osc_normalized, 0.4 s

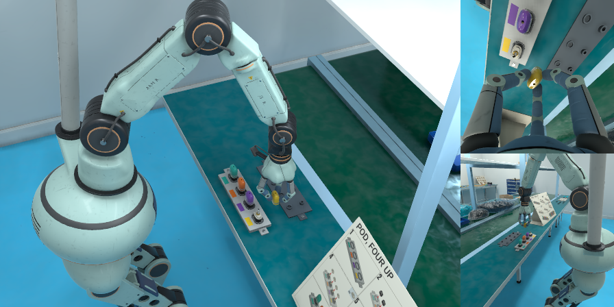R 392 -156 99, 1 0 -100, 100 -9 1, 20, tips 0 -20 147, 15 8 146, -14 9 146. Base. Camera -189 -1161 1348, 29 67 -69, 92 -39 1

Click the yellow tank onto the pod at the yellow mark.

[-0.260, 0.033, -0.065, 0.003, 0.004, 0.204, 0.93, 0.000, 0.000, 0.000, 0.000, 0.000, 0.000, -0.009, -0.005, 0.003, 0.000, 0.000, 0.000]
